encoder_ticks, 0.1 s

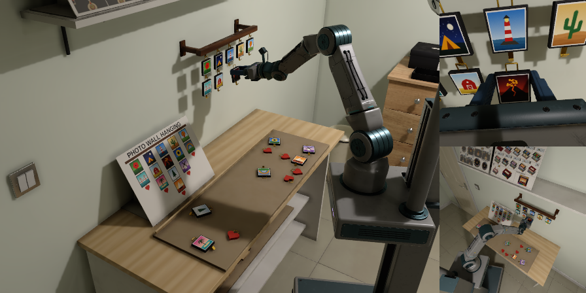R joints 53 33 1 98 -46 -39 33, 577 -513 405, 89 -42 -18, -43 -90 0, 57. Torso joints 598. Base. Camera 388 1290 1061, 13 -85 -50, -99 -14 -1
2656,2422,2059,3165,1524,1606,2425,57,598,0,0,2048

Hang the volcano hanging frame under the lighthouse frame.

2654,2426,2060,3154,1522,1614,2429,49,598,0,0,2048
